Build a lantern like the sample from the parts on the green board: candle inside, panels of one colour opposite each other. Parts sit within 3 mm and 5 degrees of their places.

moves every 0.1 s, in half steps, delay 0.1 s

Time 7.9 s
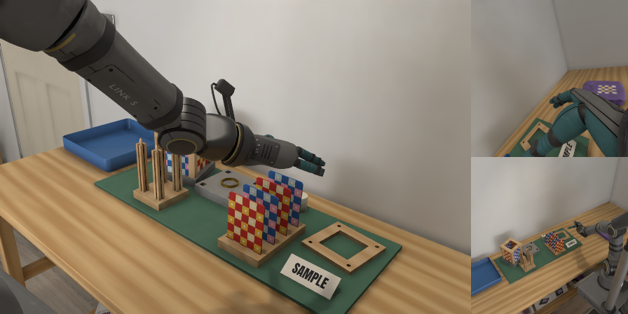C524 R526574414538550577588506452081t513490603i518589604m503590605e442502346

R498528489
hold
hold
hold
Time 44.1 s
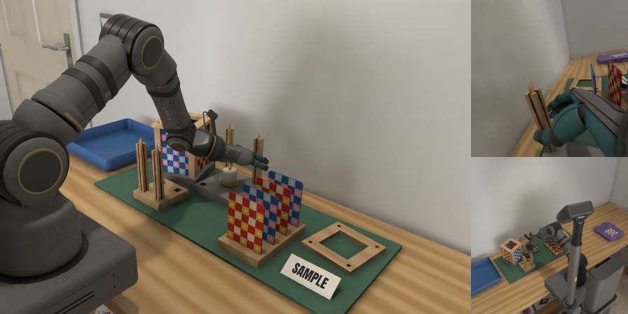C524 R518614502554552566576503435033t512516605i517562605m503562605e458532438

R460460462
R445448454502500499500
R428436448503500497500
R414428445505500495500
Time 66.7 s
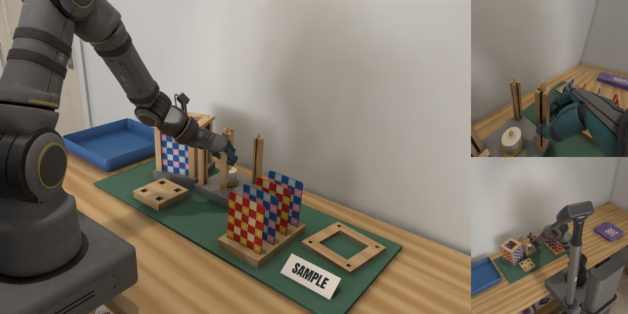C524 R497605485529579554588500452014t514526605i518552606m504553605e435510425

R524498493500538500500
R516512493500526500500
R509516496
hold
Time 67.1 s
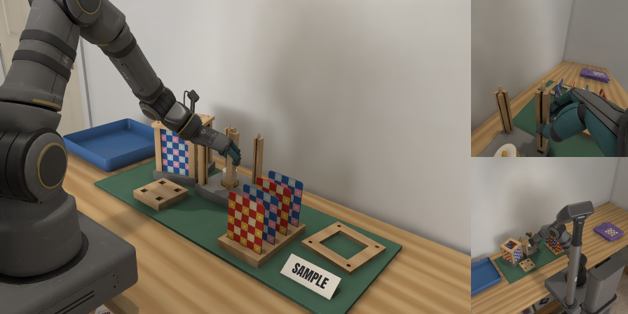C524 R501605484540579547576500435014t514526605i518552606m504553605e436512429

hold
hold
hold
Rt501506499i499494498m499498500
hold
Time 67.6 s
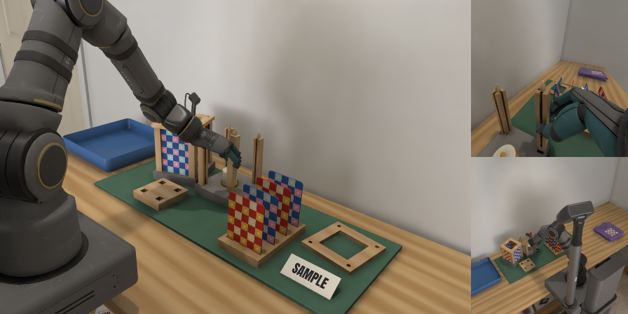C524 R501606484541579546575500434014t514526605i518552606m504553605e436513430

hold
hold
hold
R500502498503504497500
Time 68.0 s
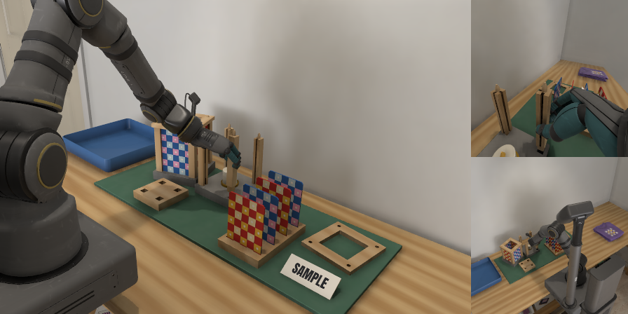C524 R501606484541579546575500434015t514525605i517551606m503553605e436513430

R500504498506508493500
R499506498508512492500
R499506498509514490500
R499508498
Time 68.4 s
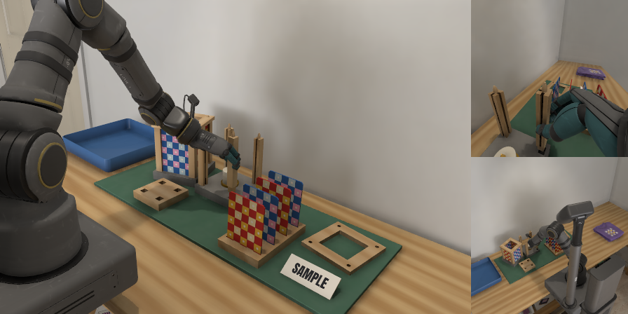C524 R501606484545576547572499431015t514525605i517551606m503553605e436514432

R500512498
R500512498
R502512499
R500512498500502500500
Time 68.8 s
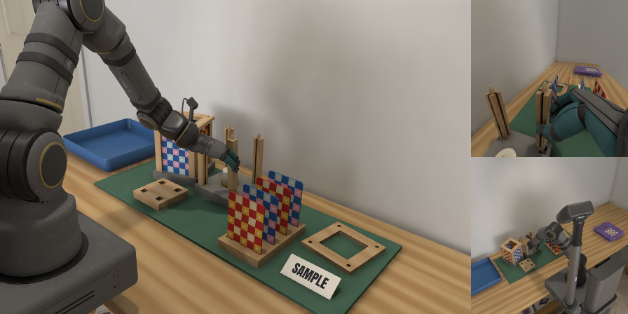C524 R501608483549574547570499429015t514525605i517551606m503553605e435516434

R502514499
R500514498
R502514500t500507498
R500514500
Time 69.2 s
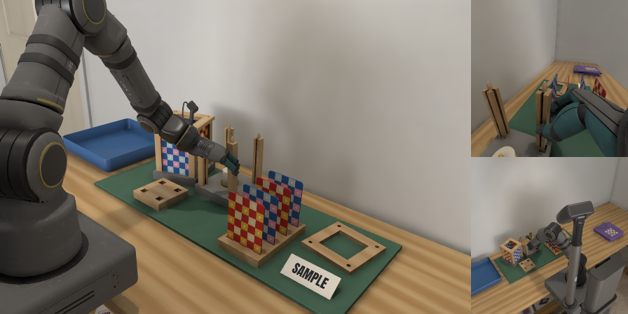C524 R501610483549574546569499428014t514525605i517551606m503553605e435517435

R502498500
hold
hold
hold
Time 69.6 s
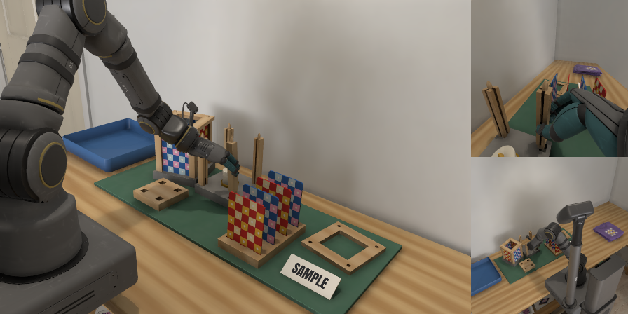C524 R501610483549574546569499428014t513525605i517551606m503553605e435517435

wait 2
R500492498
R500486498
R500484498
hold
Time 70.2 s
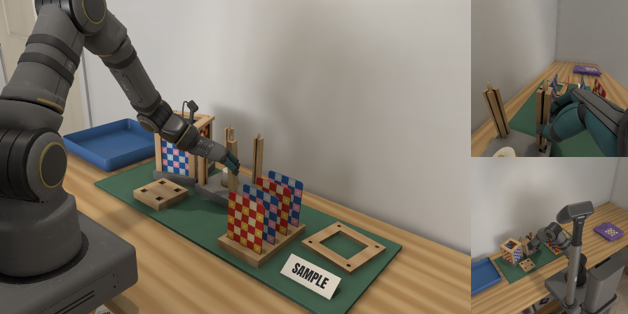C524 R501609483549574546569499428014t513525605i517551606m503553605e435517435

hold
hold
R502500500
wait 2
Rt499506499i500495499m501498499
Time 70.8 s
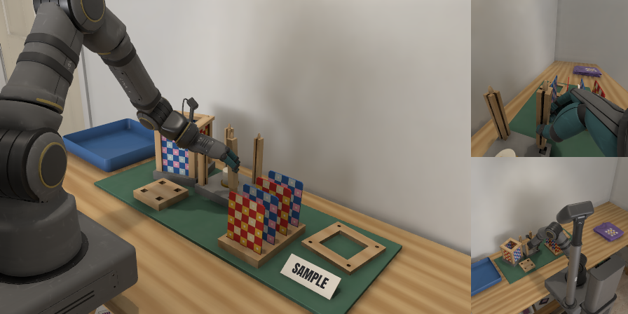C524 R501608483549574546569499428014t513525605i517551606m503553605e435516434

hold
hold
R500502498499500504500
R502504499498500510500
